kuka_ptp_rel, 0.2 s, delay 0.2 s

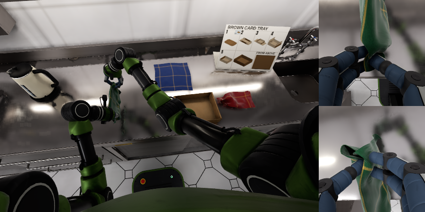R joints -28 41 62 39 -75 125, 642 168 173, 1 14 -99, -13 -98 -14, 3, tips 0 -16 146, 12 5 145, -12 3 144. L joints 5 -8 133 38 -110 86, 445 195 176, 39 8 -92, -14 -98 -14, 0, tips 0 4 143, 12 -8 146, -12 -7 148. Torso joints 760. Base. Camera 99 -8 847, 48 -7 -88, -15 -99 0

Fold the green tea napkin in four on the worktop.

R: GRIP(4.6)
